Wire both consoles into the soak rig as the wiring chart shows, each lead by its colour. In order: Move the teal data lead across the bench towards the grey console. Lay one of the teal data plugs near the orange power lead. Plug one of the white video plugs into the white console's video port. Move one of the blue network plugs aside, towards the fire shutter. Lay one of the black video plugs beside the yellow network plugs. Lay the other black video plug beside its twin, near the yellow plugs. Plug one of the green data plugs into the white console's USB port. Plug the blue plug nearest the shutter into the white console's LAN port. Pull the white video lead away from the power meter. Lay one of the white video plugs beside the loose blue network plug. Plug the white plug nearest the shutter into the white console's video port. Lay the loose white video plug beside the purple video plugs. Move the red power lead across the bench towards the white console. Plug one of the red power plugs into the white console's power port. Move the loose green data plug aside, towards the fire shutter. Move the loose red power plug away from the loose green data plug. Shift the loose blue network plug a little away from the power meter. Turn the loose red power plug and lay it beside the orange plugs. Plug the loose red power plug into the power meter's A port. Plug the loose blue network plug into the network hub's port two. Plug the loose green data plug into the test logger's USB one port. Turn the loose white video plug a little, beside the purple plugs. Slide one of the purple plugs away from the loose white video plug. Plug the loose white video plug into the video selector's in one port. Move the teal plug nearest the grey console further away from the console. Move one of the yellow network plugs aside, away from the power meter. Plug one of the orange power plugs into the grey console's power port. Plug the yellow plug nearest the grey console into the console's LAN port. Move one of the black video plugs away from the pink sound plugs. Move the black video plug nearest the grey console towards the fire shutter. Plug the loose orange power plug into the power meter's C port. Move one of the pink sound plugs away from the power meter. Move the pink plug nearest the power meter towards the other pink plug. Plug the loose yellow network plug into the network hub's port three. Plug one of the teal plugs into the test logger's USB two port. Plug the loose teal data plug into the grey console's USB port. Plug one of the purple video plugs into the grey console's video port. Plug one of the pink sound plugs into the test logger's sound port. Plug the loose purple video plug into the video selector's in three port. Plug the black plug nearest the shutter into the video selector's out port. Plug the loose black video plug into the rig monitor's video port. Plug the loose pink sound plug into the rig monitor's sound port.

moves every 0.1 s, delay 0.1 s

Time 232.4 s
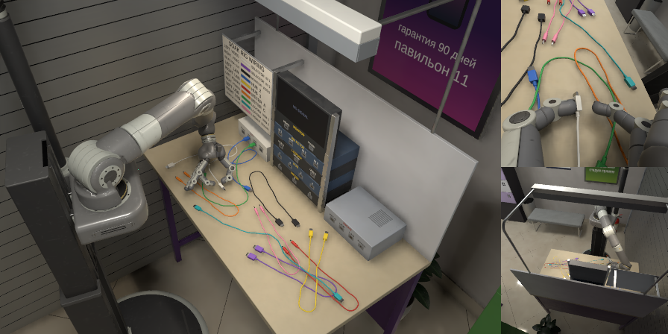C543 R465827572521569431409487460024t500475658i530625657m500523660r470625657e453708552

R500495501
R503492502
R503496503
R501503503
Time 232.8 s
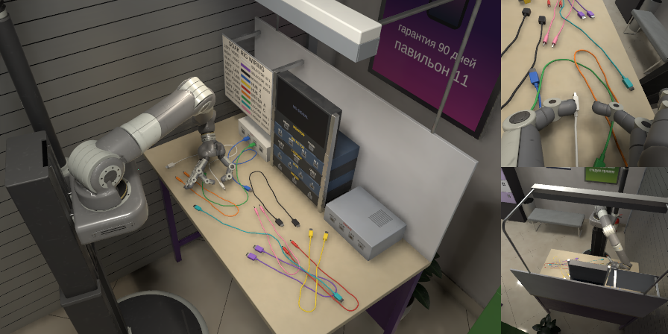C543 R465825572521569431409487460024t500475658i530625657m500523660r470625657e453706552

R500503506
R500499507
R500497505
hold
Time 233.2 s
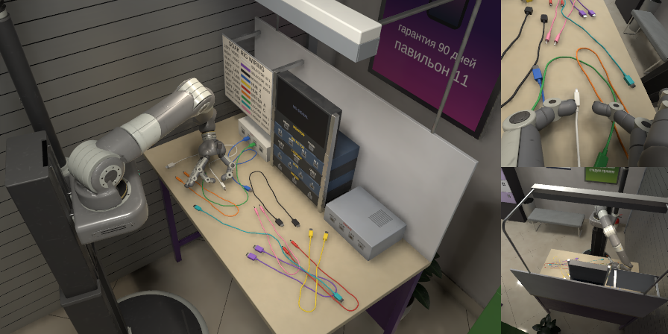C543 R465826575521569431409487460024t500475658i530625657m500523660r470625657e451708553

hold
hold
R507503498500502501500
R513506496500503501500
R508505496e507508495
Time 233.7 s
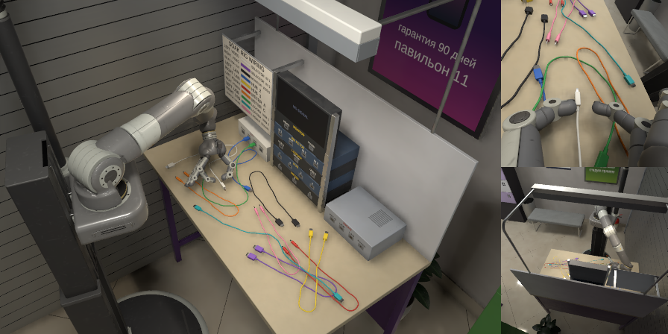C543 R466826575520569431409487461024t500475658i530625657m500523660r470625657e452709552

R499502497e504501496
R491500495
R488499493
R487500492
